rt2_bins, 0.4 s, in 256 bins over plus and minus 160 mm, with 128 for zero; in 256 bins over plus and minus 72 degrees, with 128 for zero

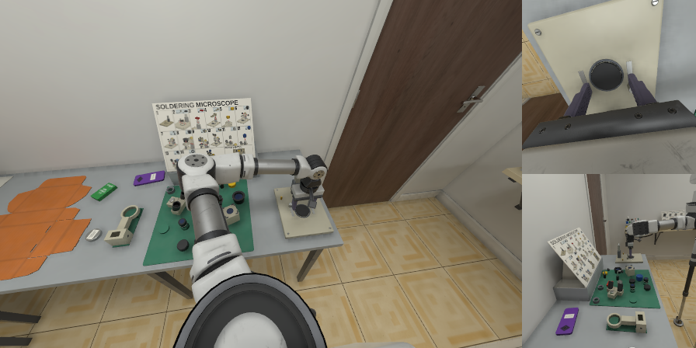R 639 -238 57, 0 0 -100, -3 100 0, 66. Base. Camera 250 -11 673, 69 -9 -72, -13 -99 0

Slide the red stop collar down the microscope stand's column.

0 145 179 140 128 128 173 88 128 128 128
